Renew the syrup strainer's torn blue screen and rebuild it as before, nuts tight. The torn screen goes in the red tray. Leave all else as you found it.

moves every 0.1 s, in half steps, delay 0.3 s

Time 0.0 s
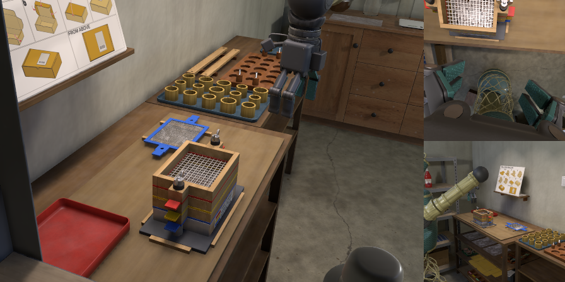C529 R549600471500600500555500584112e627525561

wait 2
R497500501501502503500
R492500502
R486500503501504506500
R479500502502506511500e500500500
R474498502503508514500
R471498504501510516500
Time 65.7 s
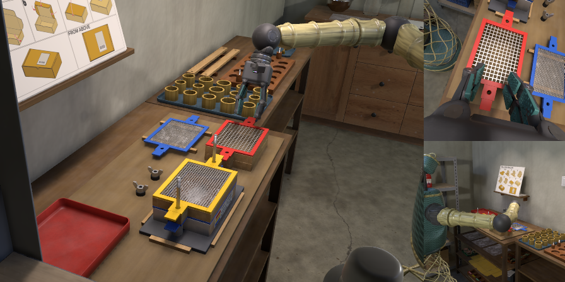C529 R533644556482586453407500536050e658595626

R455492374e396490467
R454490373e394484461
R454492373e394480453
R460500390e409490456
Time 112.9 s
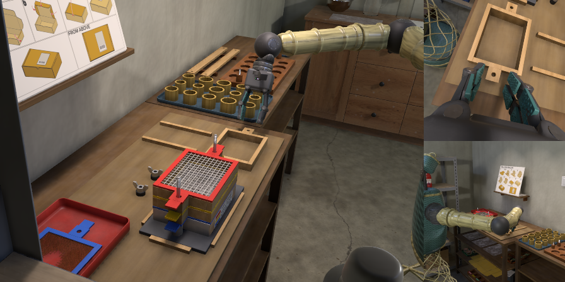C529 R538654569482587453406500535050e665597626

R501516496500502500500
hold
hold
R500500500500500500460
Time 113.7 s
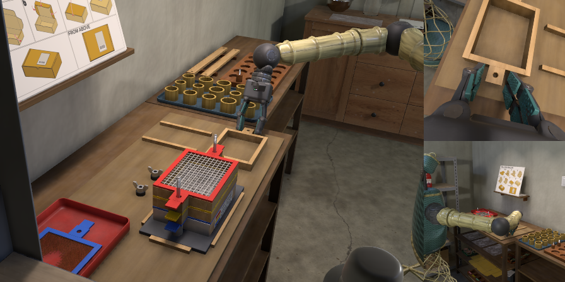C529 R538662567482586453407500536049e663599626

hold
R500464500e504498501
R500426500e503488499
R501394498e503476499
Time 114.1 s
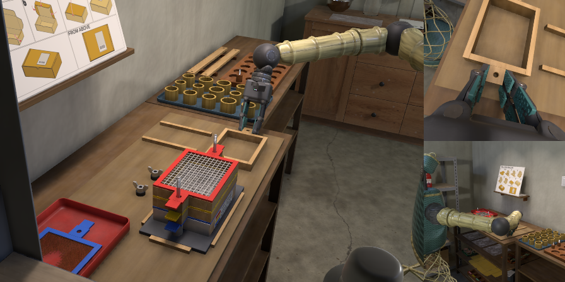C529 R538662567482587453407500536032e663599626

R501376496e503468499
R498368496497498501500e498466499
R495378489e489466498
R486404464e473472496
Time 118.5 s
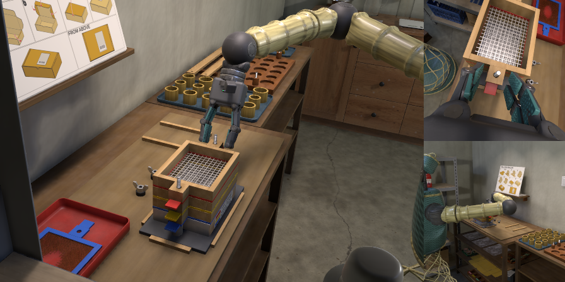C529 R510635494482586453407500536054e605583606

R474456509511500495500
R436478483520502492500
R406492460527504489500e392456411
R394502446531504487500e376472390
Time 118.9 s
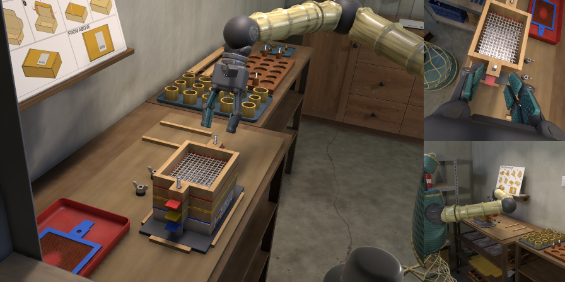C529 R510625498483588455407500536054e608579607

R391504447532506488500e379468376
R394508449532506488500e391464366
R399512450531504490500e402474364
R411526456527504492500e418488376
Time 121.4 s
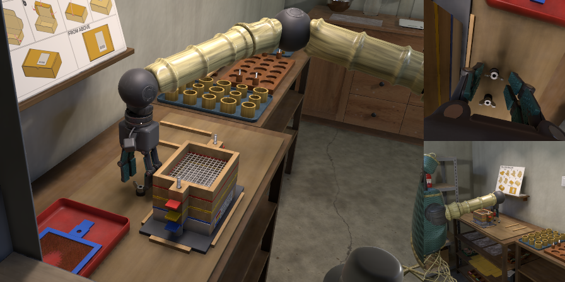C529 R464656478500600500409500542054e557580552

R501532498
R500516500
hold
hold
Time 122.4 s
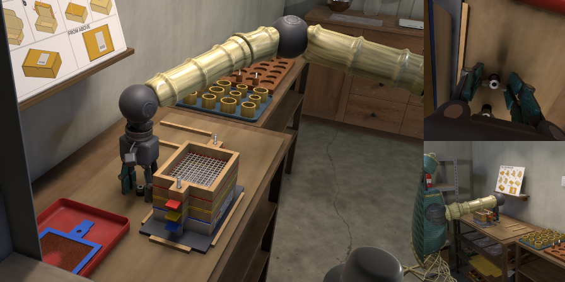C529 R464665478500600500409500541054e556584551

R501500498500500500471
hold
R500500500
hold
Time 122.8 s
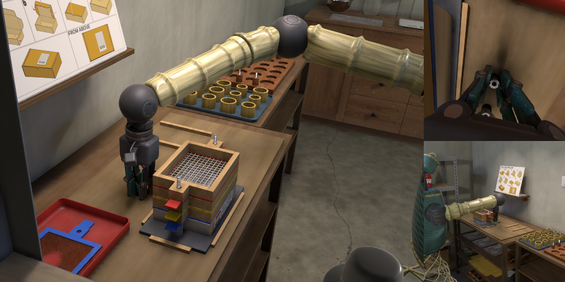C529 R464665478500600500409500541020e556584551

hold
R500466500
R500426500e504464501
R500390500e509450501
R501376498500502500500e509440497
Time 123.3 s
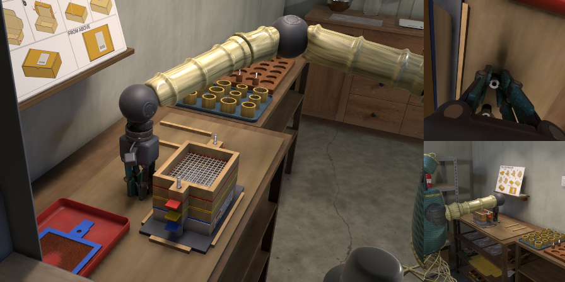C529 R464664478500600500409500541020e556584551

R504378491501512498500e510436490
R513396477501526498500e509444487
R523424460500546500500e505450482
R532446447500566500500e506450477
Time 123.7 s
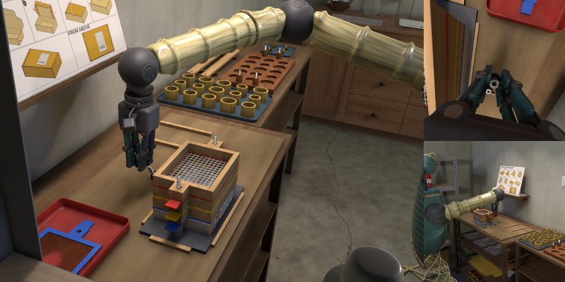C529 R464640478500600500410500543020e559574552

R539468437500578500500e503456475
R542484432500584500500e501464474
R543494430500586500500e502462470
R544496433500586500500e503460468
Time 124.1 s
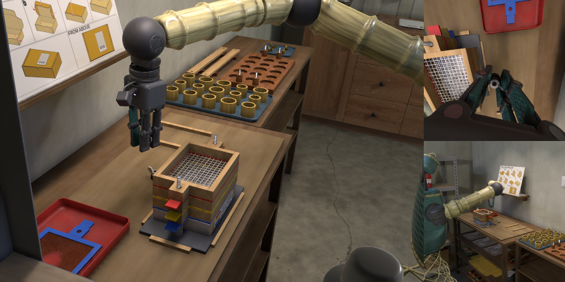C529 R470624468500600500434500575020e560562548

R546494430498588499500e503458463
R543494435498582499500e503460463
R535496442500574500500e503464463
R524502461500552500500e501478474
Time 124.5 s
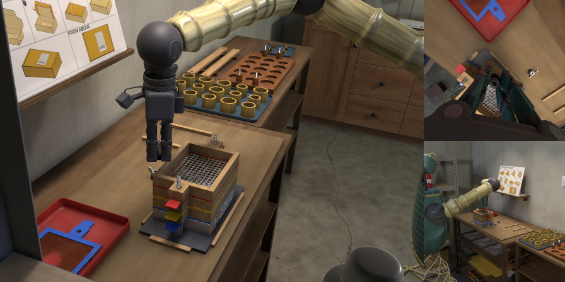C529 R479623453500600501494499600020e560553541

R514510480500526500500e500496490
R505510493498510499500e499502497
hold
hold
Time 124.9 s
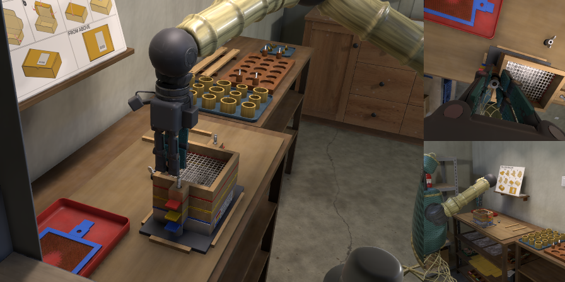C529 R486623442500600501539499592020e561545534

hold
R500500500
hold
R501500498
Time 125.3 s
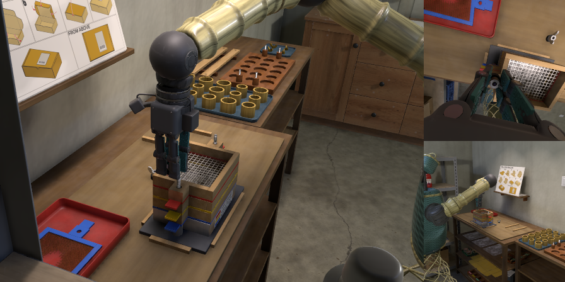C529 R486624441500600500542500591020e561545533

R511502495
R520506492
R517510493
R508510496
R504510498
R505510496
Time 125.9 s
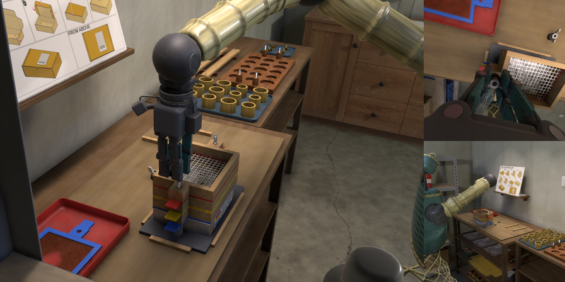C529 R489625440500600500541500591020e561545533

R507512497e496508502
R507512497e496510502
R498510499500500500500e497508501
R494504501
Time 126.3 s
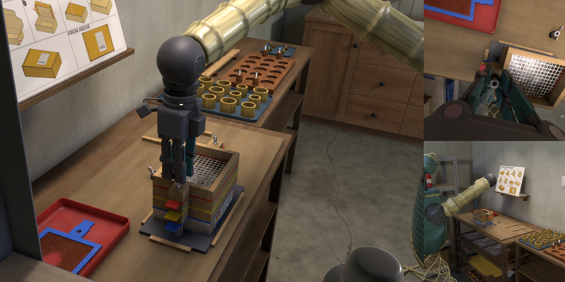C529 R490626440500600500542500591020e561544533

R496508502
R497514501
R498518499
R500520500
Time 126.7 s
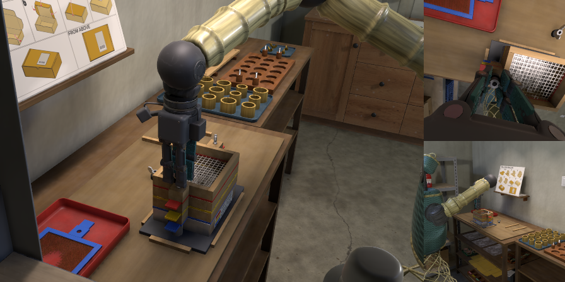C529 R490628440500600500542500591020e561546534

R501514498
hold
hold
R500502500500500500534
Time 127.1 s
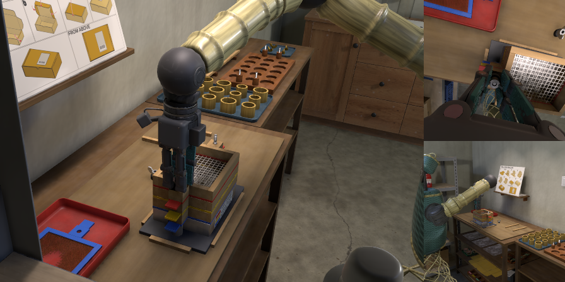C529 R490631440500600500542500591020e560547533

hold
hold
hold
R500496500
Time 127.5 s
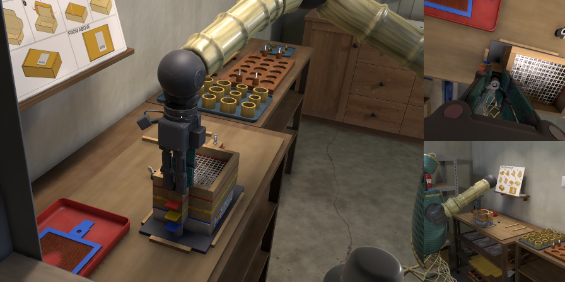C529 R490632440500600500542500591021e560547533

R500468500e505490503
R501436503500498500500e511478505
R494432520500484500500e514480515
R486446541500464500500e514494529
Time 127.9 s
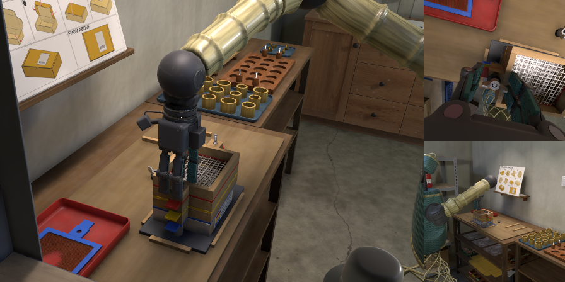C529 R490632440500600500542500591054e560547533

R476474571500442500500e509518550
R468500592500426500500e506538565
R467514601500418500500e508546569
R465516600500414500500e510546563
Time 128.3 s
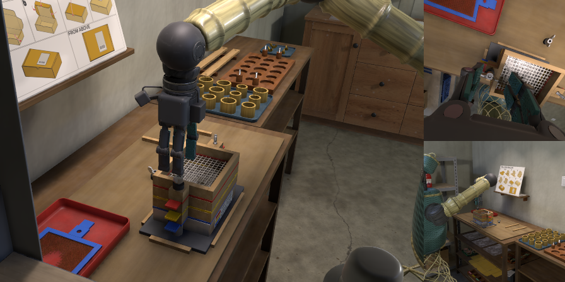C529 R489619444500600500529500596054e563544537

R466514598501414498500e508556562
R465516600503416499500e508560559
R465520600502416501500e513550552
R469532591500424500500e512542542
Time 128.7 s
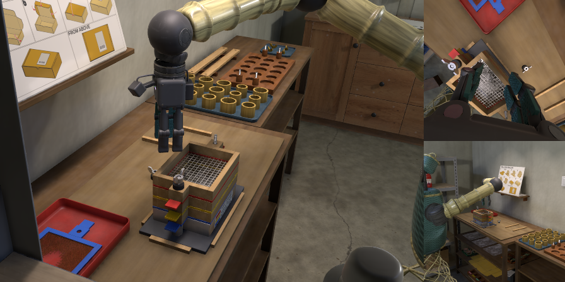C529 R481620466500600499469500595054e565553552

R475546575500436500500e508542535
R483566554502452501500e502544526
R488584535502468501500e499548519
R494592515500484500500e495550511
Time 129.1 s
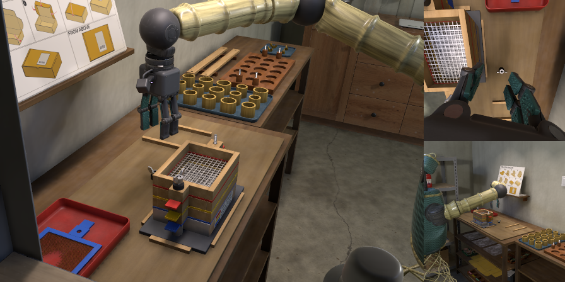C529 R474625488500600500419500559054e567565563

R498594506e492544504
R500578500e495538504
R501552498
R501528498
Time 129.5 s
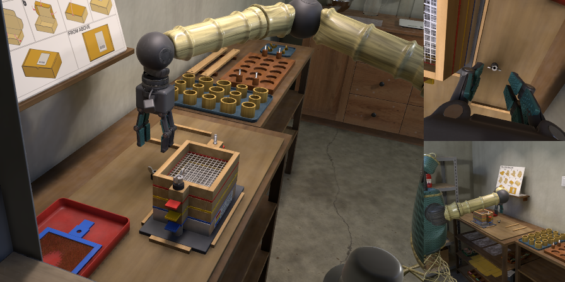C529 R471642496500600500407500536054e567576568

hold
hold
hold
hold
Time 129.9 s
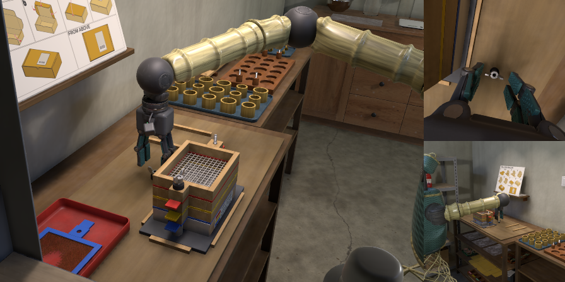C529 R471655497500600500407500536054e566581568

hold
R500522500
R500544500e497524501
R499546497e497528501
R499532497
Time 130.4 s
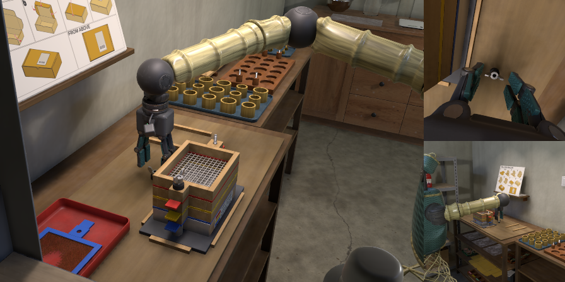C529 R471656497500600500407500536054e566581568

R501516498
hold
hold
hold
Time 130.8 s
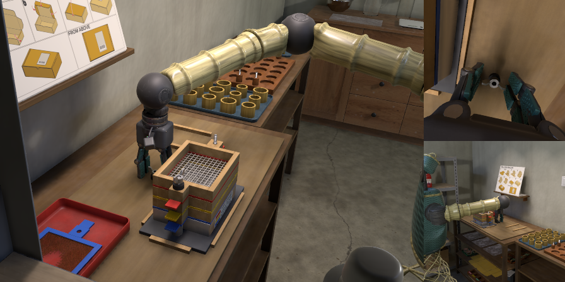C529 R471665496500600500407500536054e565586568

hold
R500498500
R500498500
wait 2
R501498498500500500460
R501498498500500500460
R500500500500500500460
R500500500500500500462
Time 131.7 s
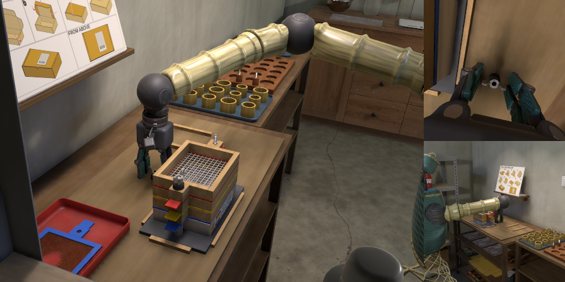C529 R471665496500600500407500536054e566586568

hold
hold
hold
hold
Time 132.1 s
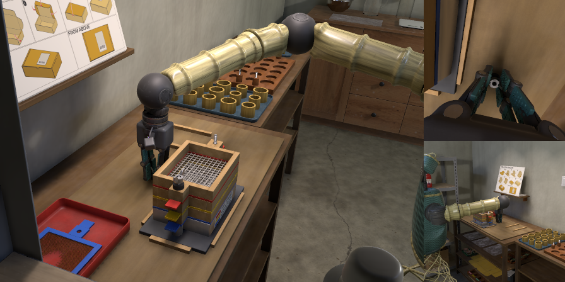C529 R471664496500600500407500536019e566586568

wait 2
R500464500
R500424500e506464502
R501390498e509452501
R501376498500502500500e509440497
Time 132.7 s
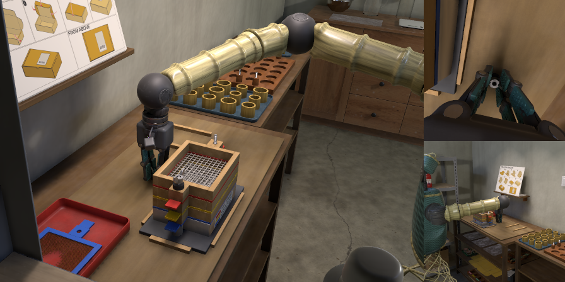C529 R471664496500600500407500536019e566586568

R508380498500512500500e513440499
R521396498501528498500e518442502
R537422496501550498500e524448511
R549444492500570500500e527450517
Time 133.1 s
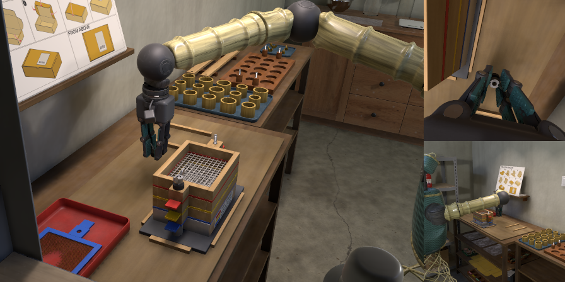C529 R471643496499600500407500536019e568575568

R560470490500584500500e531456522
R564486491500588500500e532466524
R564494491498590499500e530470523
R564496491498590499500e531464519
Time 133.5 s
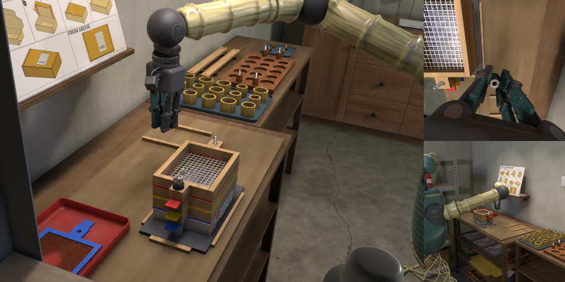C529 R479625495499600500426499567019e573563571

R566496489498588499500e532464517
R560494490500584500500e530466513
R553496493498576499500e526468511
R538506494499552497500e517480507
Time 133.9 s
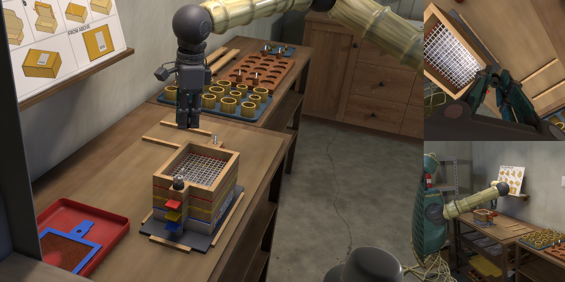C529 R493623493499600500485500599019e580555576

R518512495499526497500e505496503
R506512499500510500500
hold
R500498500500500500500
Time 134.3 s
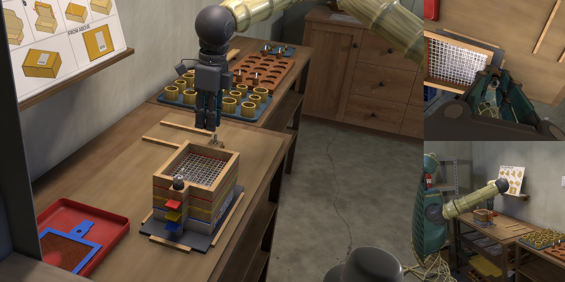C529 R504622491499600500538500593019e586549578

hold
hold
hold
R512504494
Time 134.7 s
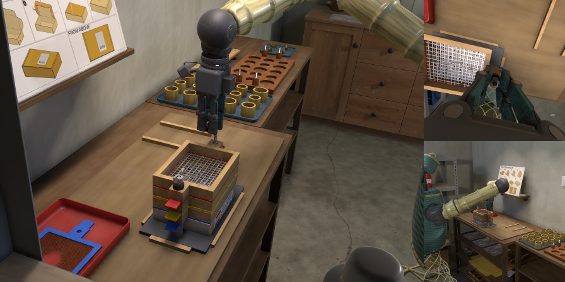C529 R505623491500600500542500591019e586549579

R522508489
R517510493
R508510496
R504510498
